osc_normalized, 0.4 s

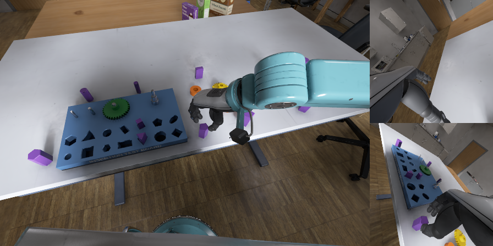R 423 -38 70, 0 0 -100, 64 77 0, 31, tips 15 24 124, 22 70 125, 4 70 125. L 373 516 221, 0 0 -100, -44 -90 0, 96, tips 15 12 123, 21 -106 124, 4 -106 125. Camera 183 4 426, 55 3 -83, 5 -100 0

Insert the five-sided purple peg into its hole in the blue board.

[-0.008, -0.002, -0.070, 0.000, 0.000, 0.000, 0.42, -0.001, 0.012, 0.000, 0.000, -0.013, 0.000, -0.002, -0.020, 0.000, 0.000, 0.000, 0.000, 0.000, 0.000, 0.000, -1.00, 0.000, 0.000, 0.000, 0.000, 0.000, 0.000, 0.000, 0.000, 0.000]
